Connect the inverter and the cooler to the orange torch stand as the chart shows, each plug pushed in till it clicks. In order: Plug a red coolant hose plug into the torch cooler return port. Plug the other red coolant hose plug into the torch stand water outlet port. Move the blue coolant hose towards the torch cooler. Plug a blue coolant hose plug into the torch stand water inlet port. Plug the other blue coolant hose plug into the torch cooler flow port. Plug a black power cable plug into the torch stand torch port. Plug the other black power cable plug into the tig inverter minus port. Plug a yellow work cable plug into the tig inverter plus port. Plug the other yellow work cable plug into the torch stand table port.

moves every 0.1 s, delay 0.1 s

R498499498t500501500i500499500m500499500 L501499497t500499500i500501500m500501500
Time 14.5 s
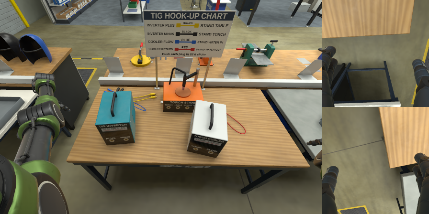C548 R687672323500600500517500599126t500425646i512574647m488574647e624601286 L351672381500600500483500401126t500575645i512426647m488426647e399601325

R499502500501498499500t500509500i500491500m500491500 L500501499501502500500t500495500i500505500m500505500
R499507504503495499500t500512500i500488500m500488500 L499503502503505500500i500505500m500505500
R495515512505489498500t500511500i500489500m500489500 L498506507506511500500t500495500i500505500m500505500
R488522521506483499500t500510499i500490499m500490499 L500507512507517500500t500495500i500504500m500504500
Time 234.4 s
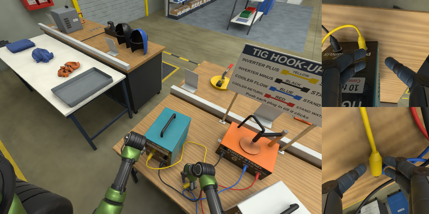C548 R536741312490596473549481415029t500476646i512522646m488523647e555662228 L466704351517598515422504563032t500525645i512476647m488476647e445662250

hold
hold
Rt500503500i500496500m500496500
Rt500504500i500495500m500495500
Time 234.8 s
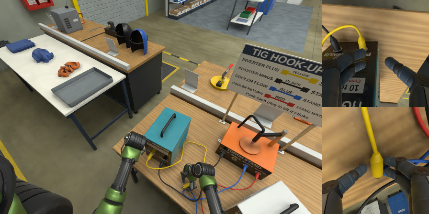C548 R536742312490596473549481415028t500477645i512522646m488523647e555662229 L466704351517598515422504563032t500525645i512476647m488476647e446662250

Rt500504500m500495500
R500501498t500504500i500495500m500495500
Rt500504500i500495500m500495500
Rt500499501i500501500m500495500
Rt500506498i500494498m500494498
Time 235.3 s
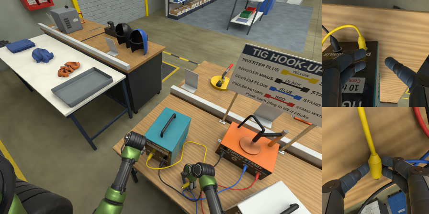C548 R536742312490596473549481415019t500482645i512518647m488517647e555662229 L466704351517598515422504563032t500525645i512476647m488476647e446662250

Rt500520491i500483493m500483493
Rt500532482i500473488m500474487
Rt500534480i500472486m500472486
Rt500532481
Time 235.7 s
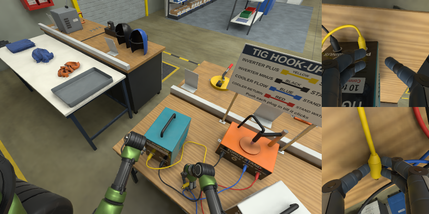C548 R536742312490596473549481415015t500484644i512516646m488515646e555662229 L466704351517598515422504563032t500525645i512476647m488476647e446662250

hold
hold
R500496499
R500491499
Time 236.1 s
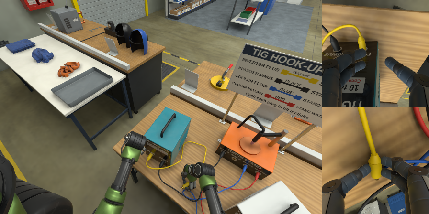C548 R536742312490596473549481415014t500485644i512516646m488515646e555662229 L466704351517598515422504563032t500525645i512476647m488476647e445662250

R501482499500498499500
R503473500500496498500
R508465502501491497500
R513460504501485495500
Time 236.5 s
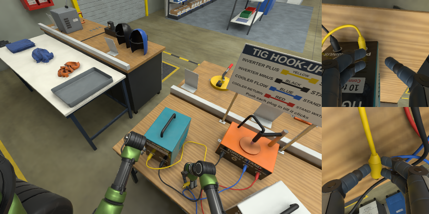C548 R537734312493596473552480417014t500485644i512516646m488515646e555662228 L466704351517598515422504563032t500525645i512476647m488476647e445662250

R520457507501477492500
R525457509501471490500
R529459510501467488500
R531462510501466488500
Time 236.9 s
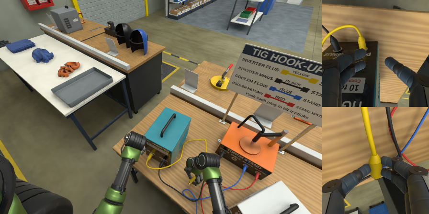C548 R546720315511596475573475436014t500485644i512516646m488515646e555662231 L466704351517598515422504563032t500525645i512476647m488476647e445662250

R533466510501465488500
R534470510501465488500
R535476510501465488500
R536481510501465488500
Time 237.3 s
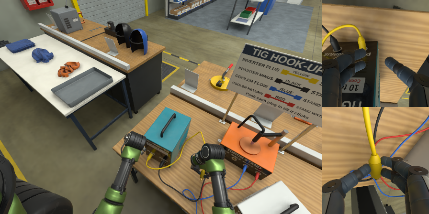C548 R558709319533593487588464470014t500485644i512516646m488515646e555662235 L466704351517598515422504563032t500525645i512476647m488476647e445662250

R537486510501465488500
R537491510501465489500
R536496510500465489500
R535500510499464489500
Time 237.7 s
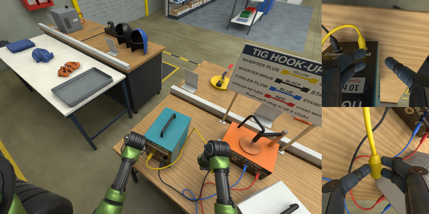C548 R569706323546589502589454502014t500485644i512516646m488515646e555662236 L466704351517598515422504563032t500525645i512476647m488476647e445662250

R534503509499464490500
R532506508498464490500
R530508507496465491500
R527510506495465491500
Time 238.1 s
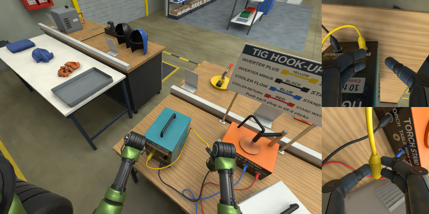C548 R581707327551583522574445538014t500485644i512516646m488515646e555662236 L466704351517598515422504563032t500525645i512476647m488476647e445662250

R525512506493465492500
R522514505492464493500
R519514504490465494500
R516515503489465494500
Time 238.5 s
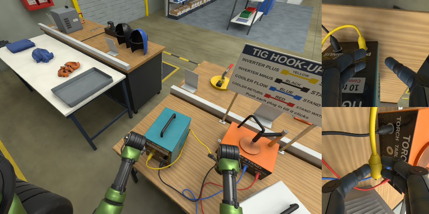C548 R591712329545581537542444572014t500485644i512516646m488515646e555662237 L466704351517598515422504563032t500525645i512476647m488476647e445662250

R514515503488465495500
R513515503487466495500
R513514502486466495500
R512514502485466495500
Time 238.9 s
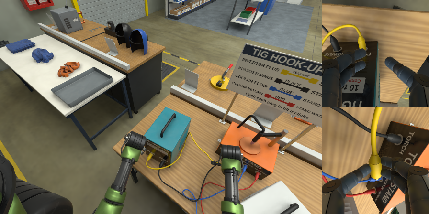C548 R595717331533585541506455589014t500485644i512516646m488515646e556662240 L466704351517598515422504563032t500525645i512476647m488476647e445662250

R511514501485467495500
R511513502484467495500
R510513501484467495500
R510512502484467496500
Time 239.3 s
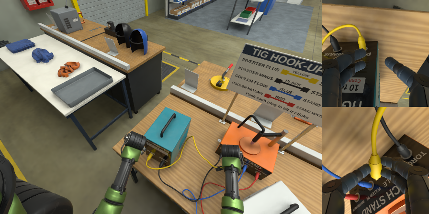C548 R599722331524590536472470591014t500485644i512516646m488515646e557661243 L466704351517598515422504563032t500525645i512476647m488476647e445662250

R509513501484467496500
R509512502484468496500
R508511501485470496500
R507510501486473496500
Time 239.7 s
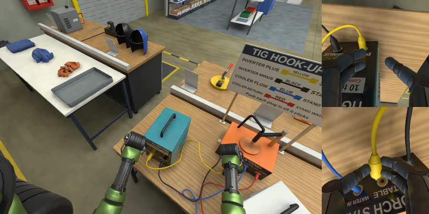C548 R602727332515595526438489577014t500485644i512516646m488515646e559661248 L466704351517598515422504563032t500525645i512476647m488476647e445662250

R506507500489479497500
R504505500493485498500
R502502499496492499500
hold
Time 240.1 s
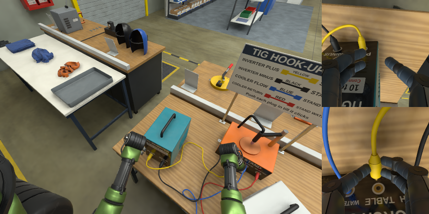C548 R604730332513598517420500560014t500485644i512516646m488515646e560660251 L466704350517598515422504563032t500525645i512476647m488476647e445662250

R499499499500499499500
hold
hold
hold
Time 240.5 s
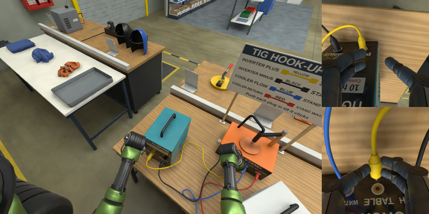C548 R604730332514598517420501559014t500485644i512516646m488515646e560660251 L466704351517598515422504563032t500525645i512476647m488476647e445662250

hold
hold
R499500499
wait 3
R502499502
R504499506500499500500
R508498511
R511498515
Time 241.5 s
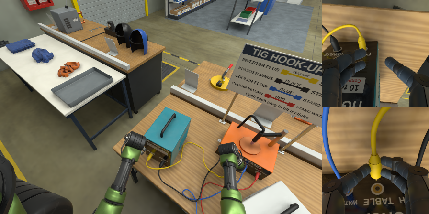C548 R604730333513598517419500559014t500485644i512516646m488515646e560660252 L466703351517598515422504563032t500525645i512476647m488476647e445662250

R512499515500499500500
R511499514
R509499510
R506498508
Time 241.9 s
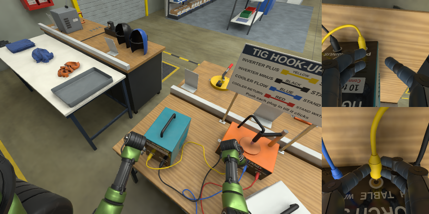C548 R609730339513598517419500558014t500485644i512516646m488515646e562658258 L466704350517598515422504563032t500525645i512476647m488476647e445662249

R504499505
R503499503
hold
R501499502
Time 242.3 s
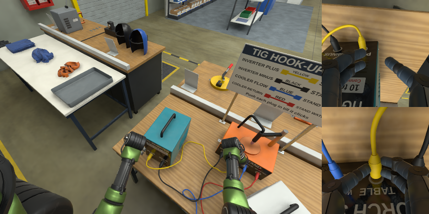C548 R610730340513598517419500558014t500485644i512516646m488515646e563657260 L466703351517598515422504563032t500525645i512476647m488476647e445662250

hold
hold
R501499502
R503499504
R504499505
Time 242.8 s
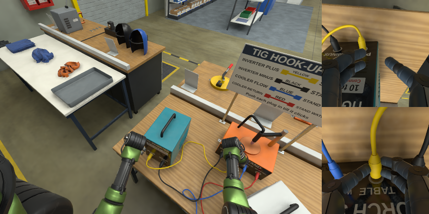C548 R610730341513598517419501558014t500485644i512516646m488515646e564657261 L466704351517598515422504563032t500525645i512476647m488476647e445662250

R504499506
R505499507
R506499508
R507499509
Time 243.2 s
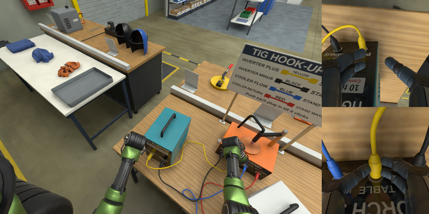C548 R611730342513598517419501558014t500485644i512516646m488515646e564657263 L466703351517598515422504563032t500525645i512476647m488476647e446662250

R507499510
R507499510
R507499511
R509499512
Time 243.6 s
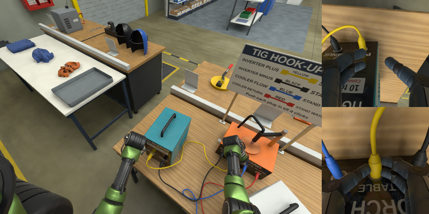C548 R613730343513598516419501558014t500485643i512516646m488515646e566656265 L466703351517597515422504563032t500525645i512476647m488476647e446662251

R501500500501500500500
R500500500
hold
hold
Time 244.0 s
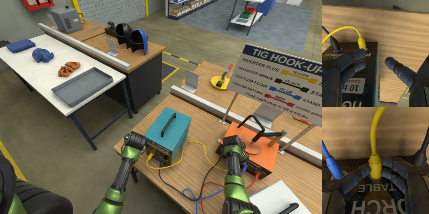C548 R612730343512598517419500558014t500485643i512516646m488515646e565656264 L466704351517598515422504563032t500525645i512476647m488476647e446662250

hold
hold
R499499500501500499500
R498499499t500524488i500478491m500479491
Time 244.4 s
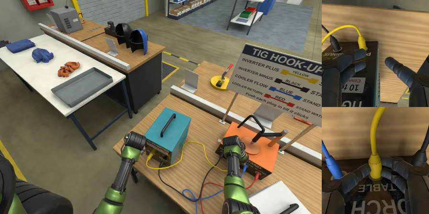C548 R612730343513598517419500558014t500485643i512516646m488515646e565656263 L466703351517598515422504563032t500525645i512476647m488476647e446662250

Rt500509497i500492498m500493498
R498499498t500499500i500501500m500501500
Rt500498500i500502500m500502500
Rt500497500i500503500m500503500
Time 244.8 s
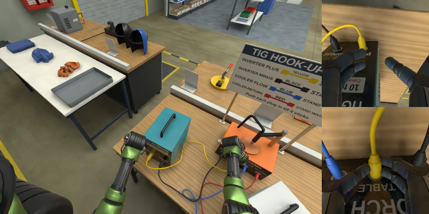C548 R611730342513598517419501558016t500483644i512517647m488516647e564657262 L466704351516598515422504563032t500525645i512476647m488476647e445662250

Rt500497500i500504500m500504500
Rt500494501i500505500m500507500
Rt500493501
Rt500496501i500503500
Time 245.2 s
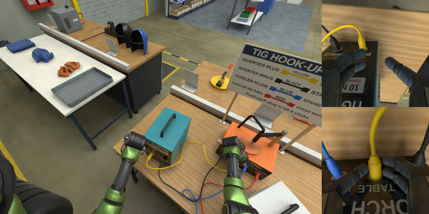C548 R611730342513598517419501558027t500478645i512522647m488521647e564657262 L466703350517598515422504563032t500525645i512476647m488476647e445662250

hold
Lt500504500i500496499m500496499
R499496498 Lt500506500i500494499m500494499
R497491497 Lm500495500
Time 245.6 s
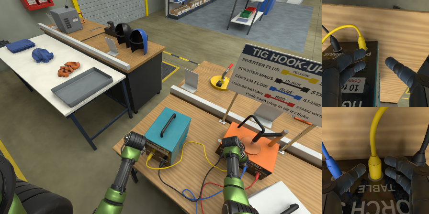C548 R611729342513598517419501558032t500475645i512524647m488524647e564657262 L466704350517598515422504563037t500528645i512473646m488473646e445662250

R493482493499500500500 L499497496
R488472489 L498493493
R480461484498499501500 L497486484m500499500
R472453481 L496478476
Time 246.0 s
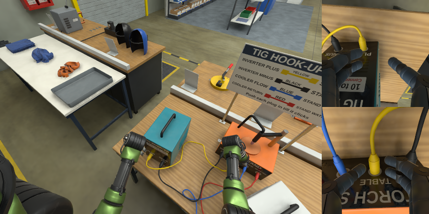C548 R608723339513598517419501558032t500475645i512524647m488524647e562658259 L466702349517598515422504563043t500531645i512470646m488471647e445662249

R467449479500499500500 L494471469
R466449478502499499500t500496500i500504500m500504500 L494468466
R473458482t500494500i500506500m500506500 L495473471
R481470487502500500500 L496480479
